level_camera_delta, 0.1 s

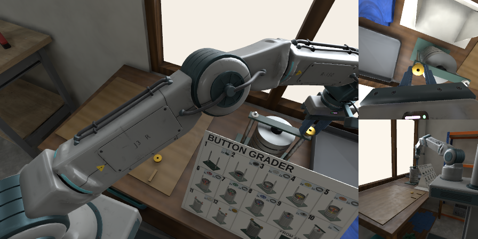R 395 504 369, 0 100 0, -100 0 3, 29. Base. Camera 753, 1 78 63, 100 -2 0

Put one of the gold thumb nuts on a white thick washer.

R502501499499558499471 B500500500
